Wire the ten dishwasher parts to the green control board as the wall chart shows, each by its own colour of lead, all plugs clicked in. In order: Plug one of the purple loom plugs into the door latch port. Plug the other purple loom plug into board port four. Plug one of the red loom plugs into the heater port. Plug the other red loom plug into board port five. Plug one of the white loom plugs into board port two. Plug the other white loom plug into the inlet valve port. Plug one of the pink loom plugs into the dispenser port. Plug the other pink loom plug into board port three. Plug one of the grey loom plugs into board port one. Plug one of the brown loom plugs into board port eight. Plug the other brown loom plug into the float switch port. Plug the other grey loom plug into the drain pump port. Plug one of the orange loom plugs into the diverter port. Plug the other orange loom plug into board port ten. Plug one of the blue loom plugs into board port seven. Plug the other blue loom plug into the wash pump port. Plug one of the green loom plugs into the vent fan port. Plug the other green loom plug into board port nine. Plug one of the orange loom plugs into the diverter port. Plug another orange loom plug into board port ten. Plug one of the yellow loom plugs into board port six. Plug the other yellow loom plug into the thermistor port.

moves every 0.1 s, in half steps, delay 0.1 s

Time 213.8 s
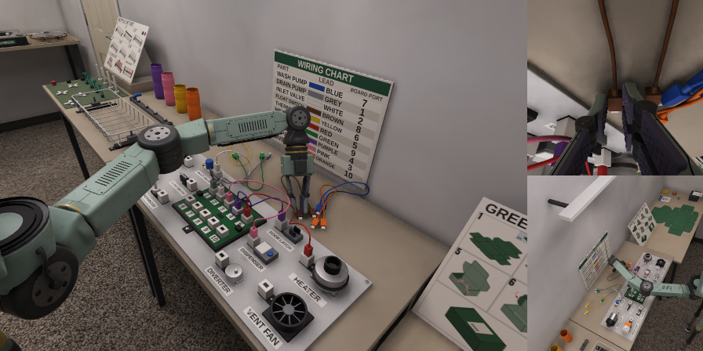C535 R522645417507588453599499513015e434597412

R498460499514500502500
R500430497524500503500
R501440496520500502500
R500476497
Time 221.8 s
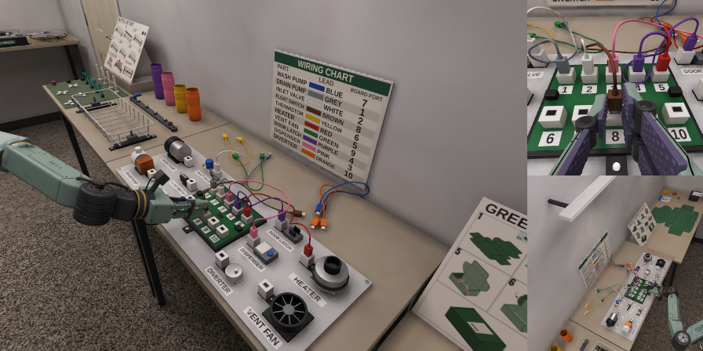C535 R454634403569547555562501422015e330593406

R502522501496500505500
R503526503493500508500
R502526501
hold
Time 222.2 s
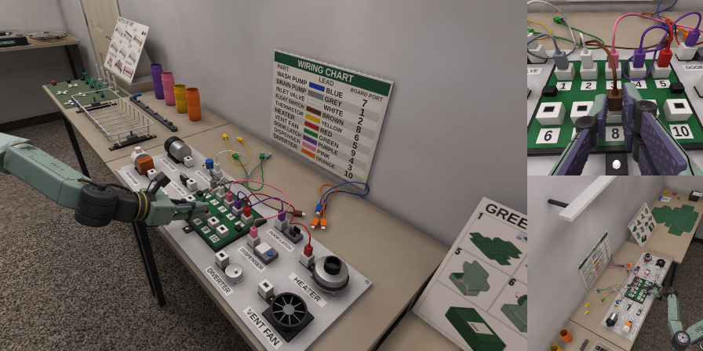C535 R454636403568549554562500422015e330594406

R502516501
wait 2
R502508501496500505510
R502502501496500505511
hold
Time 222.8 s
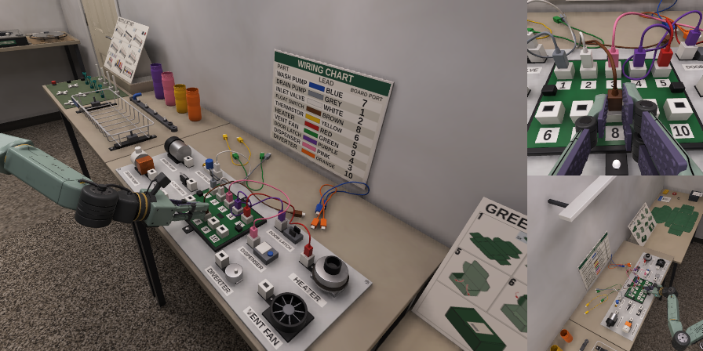C535 R454636403568549554562500422015e330593406

R502502501
hold
hold
hold
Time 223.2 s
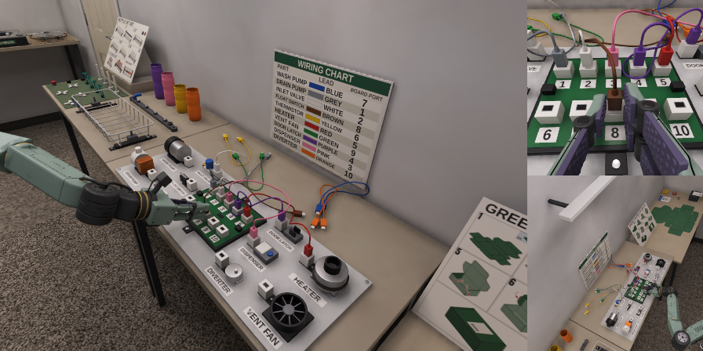C535 R454636403568550554562500422022e330593406

R495496496
R470478476e477478493
R446456458500500503504e459456486
R454428468495504514500e461422474
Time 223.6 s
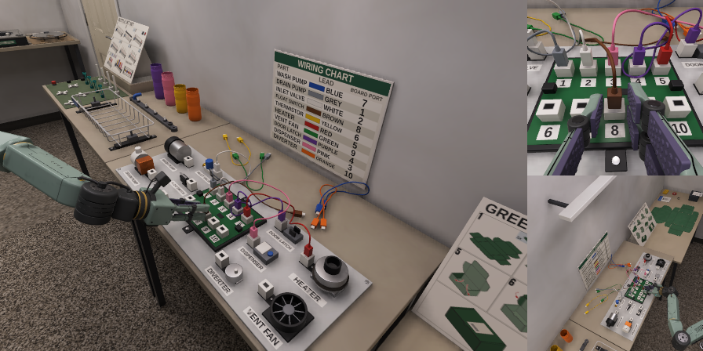C535 R450633400567551554562500422026e326589404

R482412490492510527500e483424474
R503402503488514535500e503440481
R506400502487516536500e524470494
R504400501487516536500e540480500
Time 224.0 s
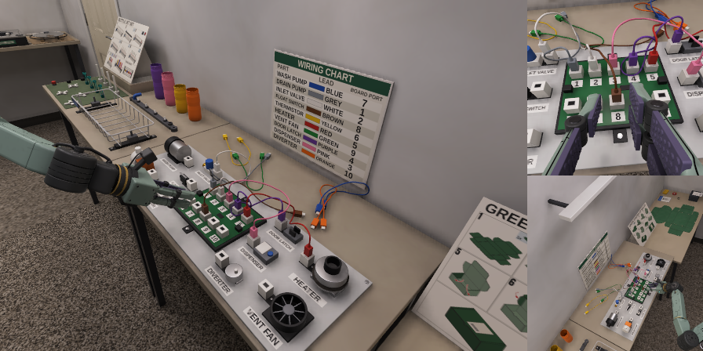C535 R446618398561563547557506418030e324578401

R506402502485518535500e557488505
R516404503485518535500e577484504
R531414504484518534500e593468494
R557442502485518532500e611464486
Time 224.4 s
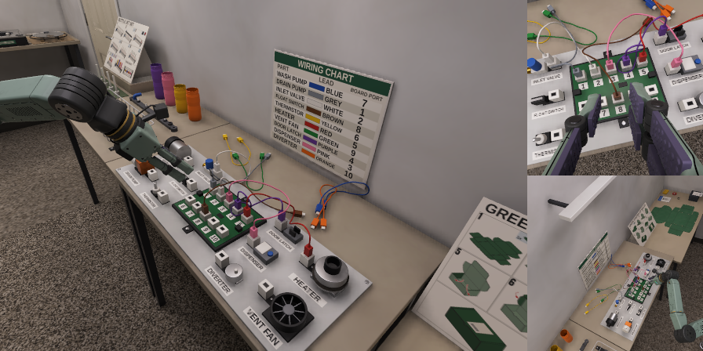C535 R448596398546583531543510410030e340573401

R581468505485520532500
R595490507484520531500
R593498507485518526500
R561502503491512516500
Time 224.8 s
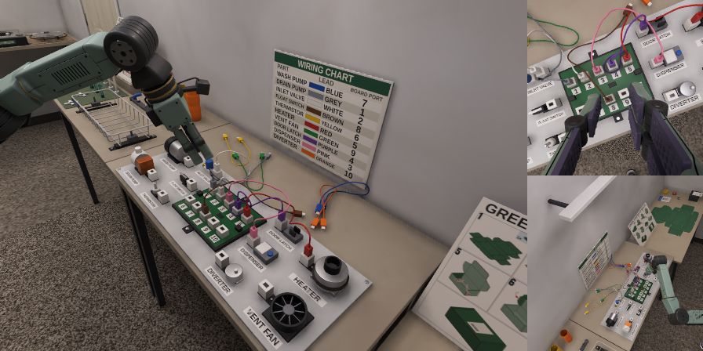C535 R465589399529595514528505404030e368568395

hold
R500500503503500500500
hold
B501499500
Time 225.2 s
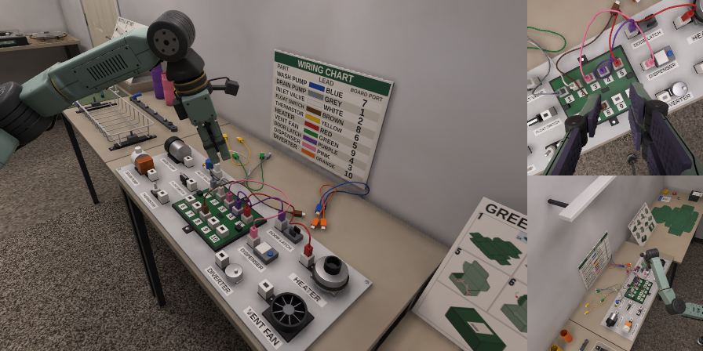C535 R469589399525596511524505403030e372568394

R502500501 B507496500
B519489500
B532481500
B544474500
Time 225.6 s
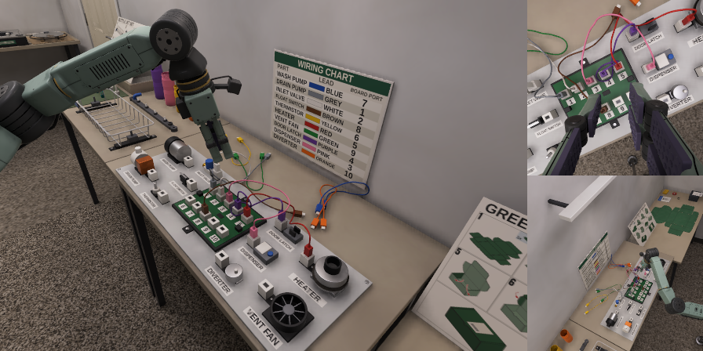C535 R472589400526596511524505403030e375568394

B551470500
B552469500
B551470500
B544474500
